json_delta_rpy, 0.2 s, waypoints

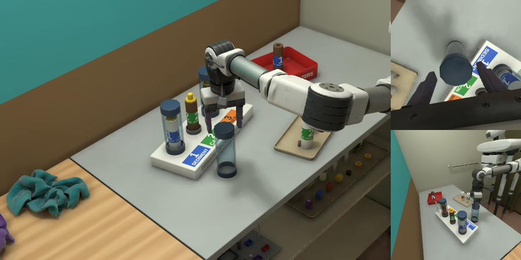R 638 290 1018, 1 1 -100, 54 84 1, 74. Base. Camera -278 1194 1949, 61 -53 -59, -70 -71 -8

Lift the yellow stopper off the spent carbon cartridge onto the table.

{"arm": {"position": {"x": 13.1, "y": -3.9, "z": 43.0}, "rotation": {"roll": -0.1, "pitch": 0.2, "yaw": 0.0}}, "base": {"forward": 0.6, "left": -0.2, "turn_left": 0.0}}
